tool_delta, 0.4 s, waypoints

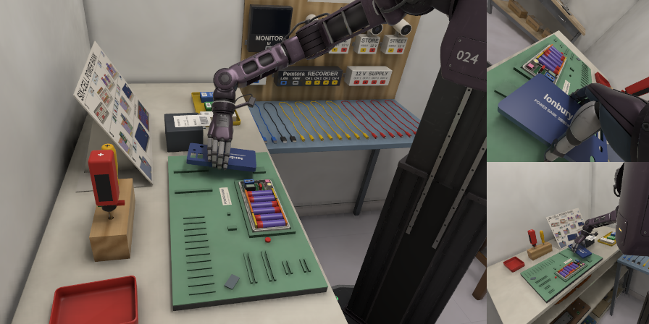R -17 538 839, -4 100 -3, 0 -3 -100, 81, tips 13 -13 102, 18 90 104, 3 88 105, -10 88 102, -24 84 88. Base. Camera 603, 4 55 83, 100 -7 0

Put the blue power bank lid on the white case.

R541560495502501560493t500505502i500497501m500497500r500499500l500500500 B500500500
